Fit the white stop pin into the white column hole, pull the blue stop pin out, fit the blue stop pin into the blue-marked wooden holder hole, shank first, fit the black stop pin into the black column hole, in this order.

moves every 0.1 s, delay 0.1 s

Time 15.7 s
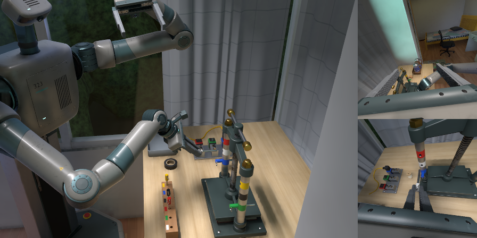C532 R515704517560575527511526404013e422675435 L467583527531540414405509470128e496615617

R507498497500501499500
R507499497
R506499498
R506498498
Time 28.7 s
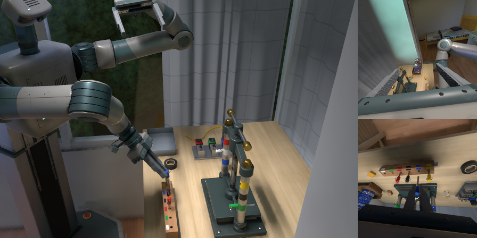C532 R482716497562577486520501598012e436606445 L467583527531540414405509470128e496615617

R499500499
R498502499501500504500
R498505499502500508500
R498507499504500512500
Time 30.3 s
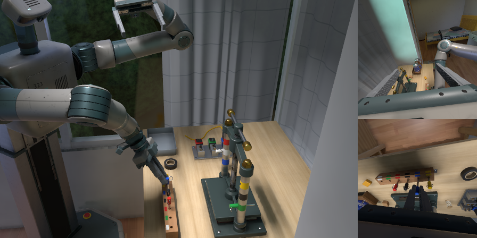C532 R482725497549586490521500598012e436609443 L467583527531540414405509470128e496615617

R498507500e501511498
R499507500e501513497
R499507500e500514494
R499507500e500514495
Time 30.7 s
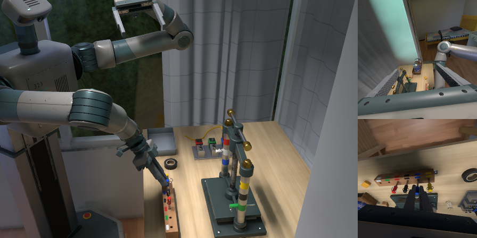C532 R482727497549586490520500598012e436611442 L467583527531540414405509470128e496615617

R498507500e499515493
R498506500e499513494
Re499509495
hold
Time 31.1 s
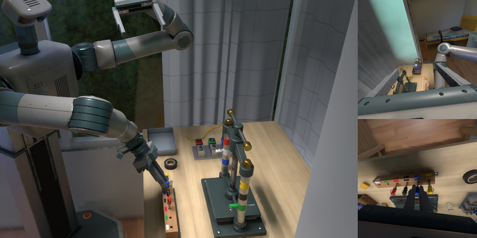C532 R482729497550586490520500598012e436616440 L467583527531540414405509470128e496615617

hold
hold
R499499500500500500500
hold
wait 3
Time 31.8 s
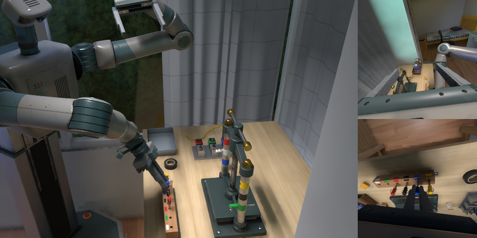C532 R482729497550586490520500598012e436616440 L467583527531540414405509470128e496615617

R499499500500500500518
hold
hold
hold
hold
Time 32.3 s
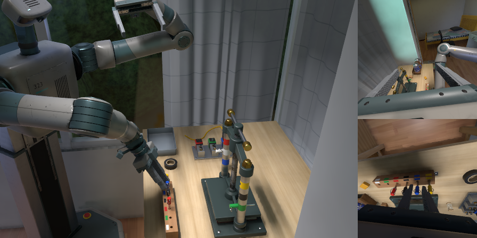C532 R482729497550586490520500598030e436616440 L467583527531540414405509470128e496615617

hold
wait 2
R498494499
R498487499
R499472498500504500500
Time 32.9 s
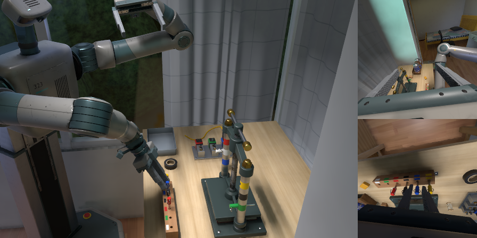C532 R482729497550586490520500598030e436616440 L467583527531540414405509470128e496615617

R500461496499510499500
R502465492498521498500
R503477489496532497500e509491528
R503489485495540497500e513504535
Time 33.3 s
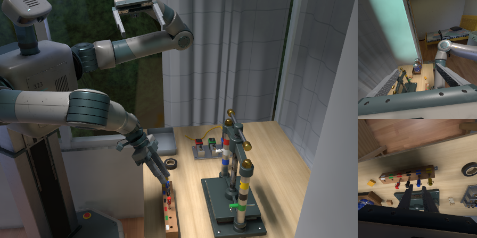C532 R482719495549586483533500595030e436608443 L467583527531540414405509470128e496615617

R503495484495544496500e514514536
R502497484495545496500e512529526
R501498485495545496500e511534524
R499498485495545496500e510535524
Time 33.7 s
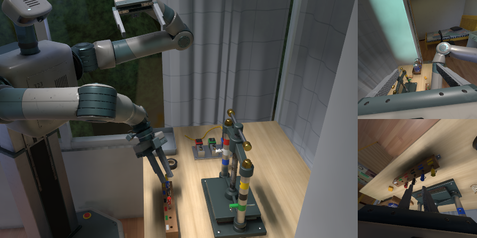C532 R484717491538582458572503570030e440615452 L467583527531540414405509470128e496615617

R499498485495545496500e509529527
R499498488495543496500
R498498489495540496500
R498498492496532497500
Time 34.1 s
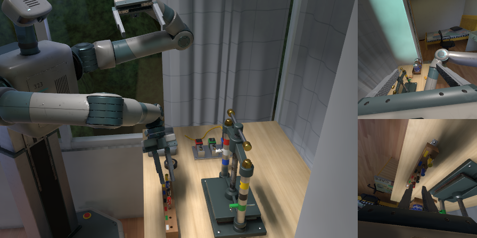C532 R484717486516579441596502528030e442623460 L467583527531540414405509470128e496614617

R498498494497523498500
R498499496498513499500
R498499498
hold
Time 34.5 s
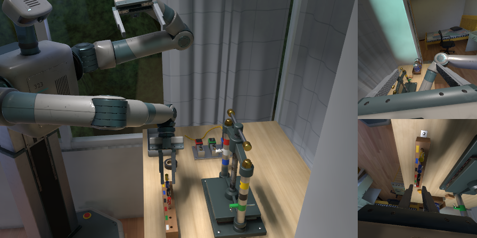C532 R484717485502577436600501504030e443626463 L467583527531540414405509470128e496614617

hold
hold
R499503499500502499500
R499509498500505499500
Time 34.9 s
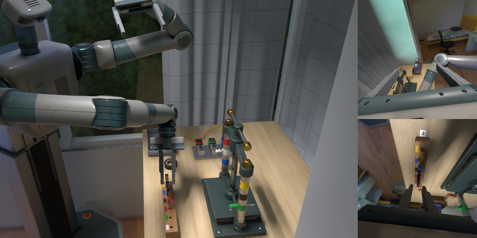C532 R484717485501576436600500502030e443626464 L467583527531540414405509470128e496614617

R499519497500506499500
R499528497500506500500
R499530498
R499526499
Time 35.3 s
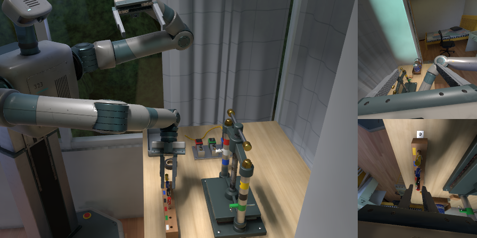C532 R484724484497576435600500496030e443632466 L467583527531540414405509470128e496614617

R499516500
R499508500
hold
hold
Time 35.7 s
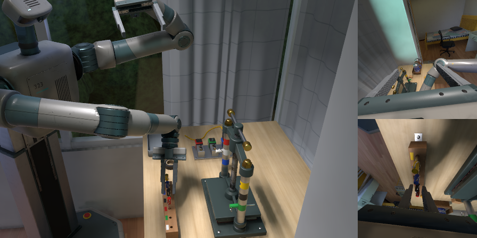C532 R484728484497576435600500495030e443635467 L467583527531540414405509470128e496614617

hold
R499499500500500500470
hold
R498499500
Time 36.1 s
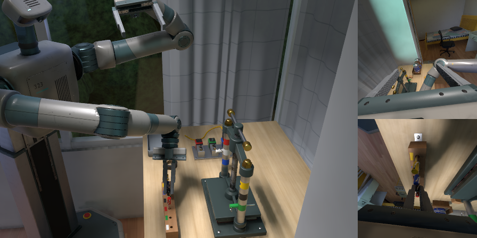C532 R485728484497576435600500495013e443635467 L467583527531540414405509470128e496614617

hold
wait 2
R499492500
R499484500
R499472499
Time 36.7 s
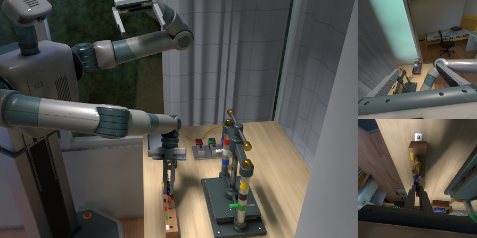C532 R485727484497576435600500495013e443634467 L467583527531540414405509470128e496615617

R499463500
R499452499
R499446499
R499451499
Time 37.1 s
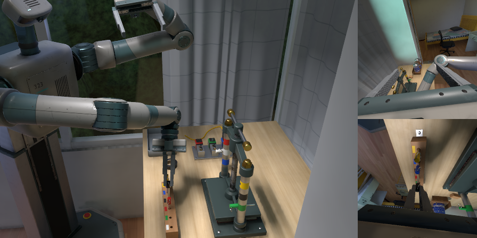C532 R485716484497576436600500496013e443628465 L467583527531540414405509470128e496614617

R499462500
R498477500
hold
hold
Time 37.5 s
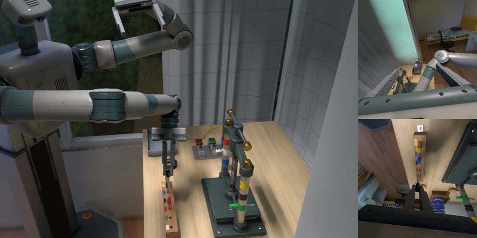C532 R485705484497576436600500495013e442619463 L467583527531540414405509470128e496615617

hold
hold
R501499497503502497500
R504500494506505493500
R510501487511511485500
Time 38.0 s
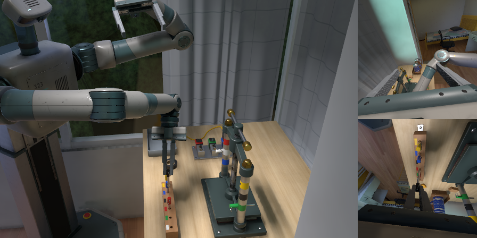C532 R485705484497577436600499495013e442618461 L467583527531540414405509470128e496614617

R516502481516516479500
R521502476521521473500
R524502474524523470500
R526501473525524468500
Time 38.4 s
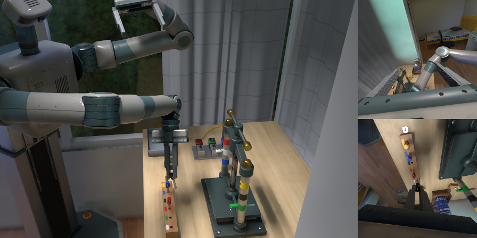C532 R489705479504585447596483480013e439617450 L467583527531540414405509470128e496614617

R527500473525524468500
R528499472525524468500
R528498471526524467500
R528497470526525467500
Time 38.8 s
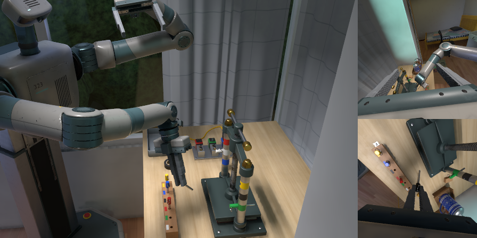C532 R499706470526592470574461445013e428620424 L467583527531540414405509470128e496615617

R528497470526525467500
R529496469526525467500
R530495469525524467500
R532494470524523468500
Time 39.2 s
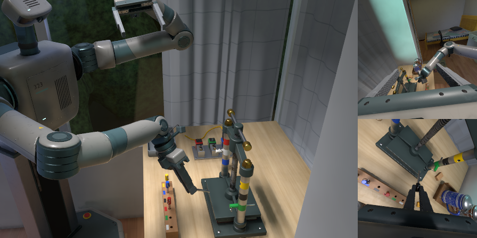C532 R507706462548586484545459421013e420628411 L467583526531540414405509470128e496615617

R534494472521521471500
R532496480515515479500e487533492
R527497489509509487500e498521502
R518498497
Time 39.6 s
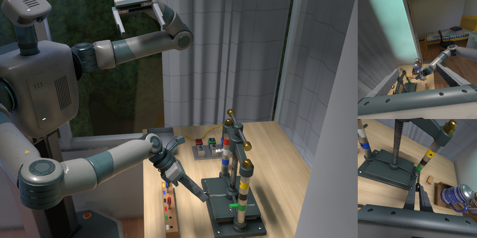C532 R519704453571570489512473405013e411642403 L467583526531540414405509470128e495615617

hold
hold
hold
hold
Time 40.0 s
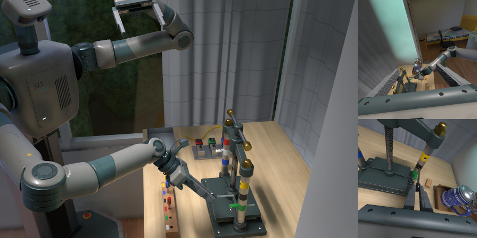C532 R523704452573568489509474404013e411643404 L467583527531540414405509470128e495615617

hold
R499499499
R501499500
R504499500
R506499500
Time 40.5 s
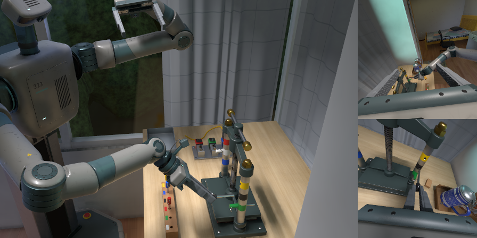C532 R523704452573568489509474404013e412643404 L467583527531540414405509470128e495615617

R506499500
R506499500
R506499501
R507499501
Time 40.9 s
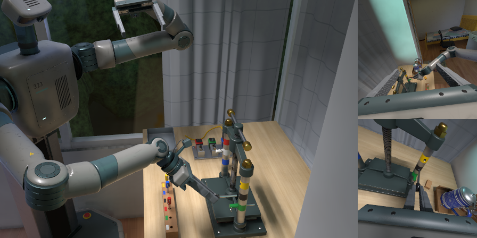C532 R526704452573568489509474404013e413643406 L467583527531540414405509470128e495615617

R507499501
R507498500
R506498500500499499500
R506498500
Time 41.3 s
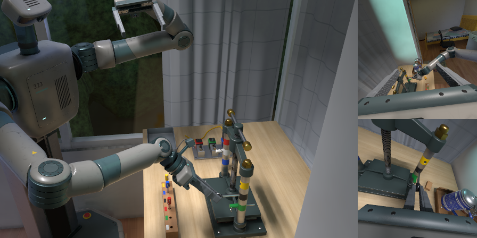C532 R528704453572568489510474404013e414643407 L467583527531540414405509470128e495615617

R507499500
R507498500
R507498501
R507498501
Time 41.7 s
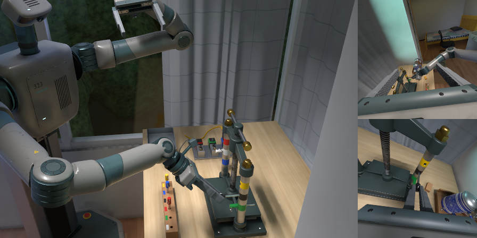C532 R531704453573568490510474404013e415644408 L467583527531540414405509470128e496615617

R507498501
R506498500
R506498500
R506498500
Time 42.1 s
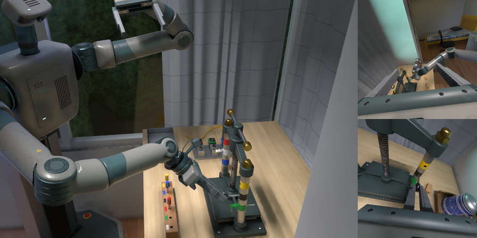C532 R533704453573568490510474404013e417644410 L467583527531540414405509470128e496615617

R507498500
R508498501
R509498500
R507498500
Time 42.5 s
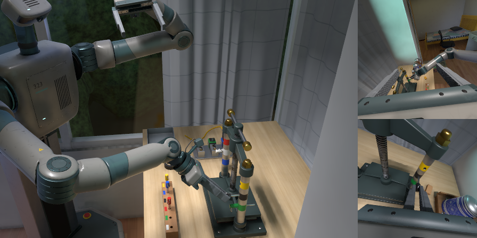C532 R535704454573568490510474404013e418644411 L467583527531540414405509470128e495615617

R508498500
R508498500
R508498500
R508498500
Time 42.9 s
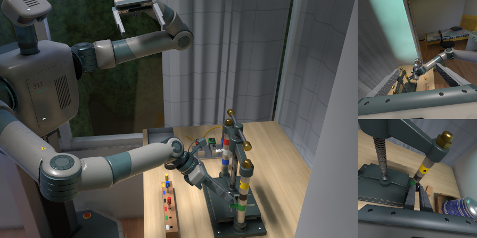C532 R538704454573568490510474404013e420644413 L467583527531540414405509470128e495615617

R507498500e506497507
R507498500
R507498500
R507498500
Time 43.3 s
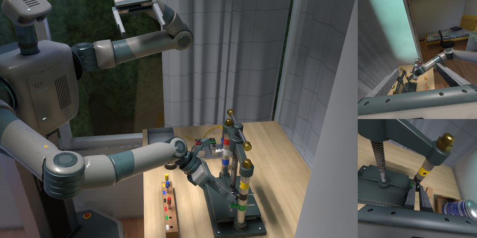C532 R540705454573568490510474404013e421643415 L467583527531540414405509470128e495615617

R507498500
R506498500
R504498500
hold
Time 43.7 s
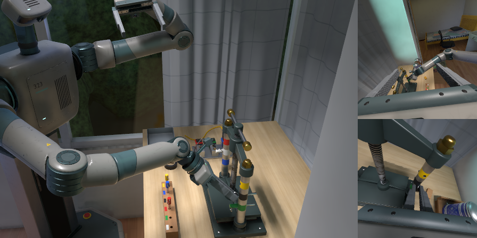C532 R542705454573568490510474404013e422643416 L467583527531540414405509470128e496615617

hold
hold
hold
R501498499500500500517
hold
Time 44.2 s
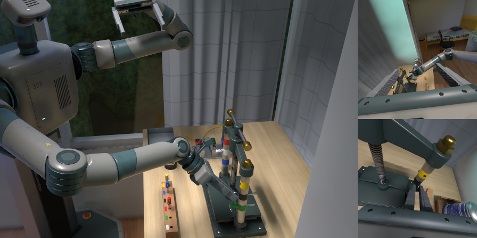C532 R542705454573568490510474404013e422643417 L466583526531540414405509470128e496615617

hold
R499501500
R496500500
R489499499
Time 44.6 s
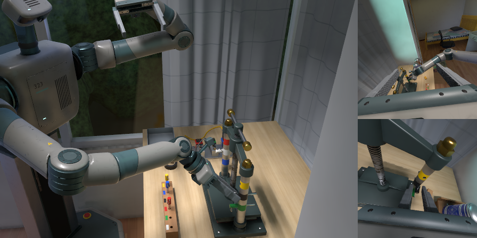C532 R543705454573568490510474404030e423643417 L467583527531540414405509470128e496615617

R481498498
R466495496
R452491495
R444481494e470489464
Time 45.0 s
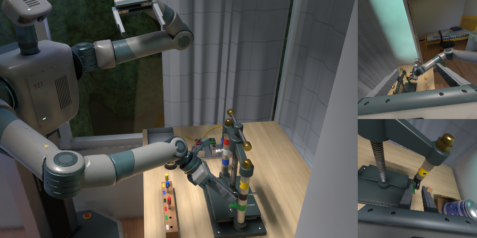C532 R537704454573568489510474404030e418643411 L467583527531540414405509470128e496615617

R443473494
R453472495
R465478497
R479486498
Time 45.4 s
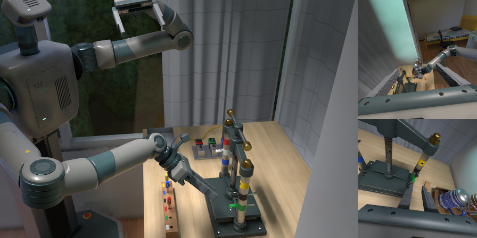C532 R521697452573567490510474404030e409638401 L466583527531540414405509470128e495615617

hold
hold
hold
hold
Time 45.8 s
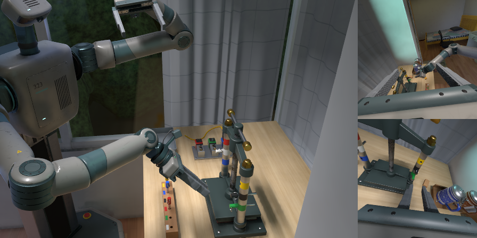C532 R518695451573568490510474404030e408637400 L467583527531540414405509470128e495615617

hold
hold
hold
R499499500
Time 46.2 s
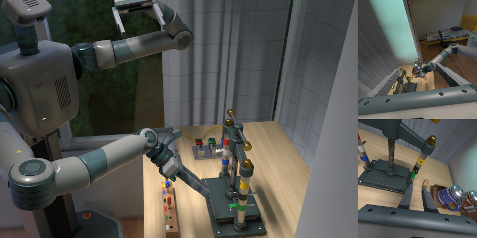C532 R517694451573568490510474404030e408637400 L467583527531540414405509470128e496615617

hold
hold
hold
hold
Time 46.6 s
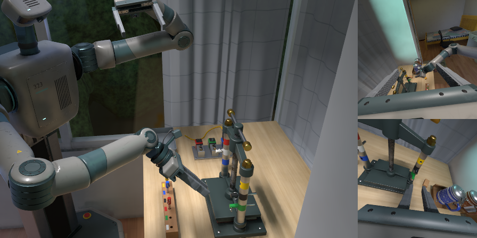C532 R518695451573568490510474404030e408637400 L467583527531540414405509470128e496615617

done
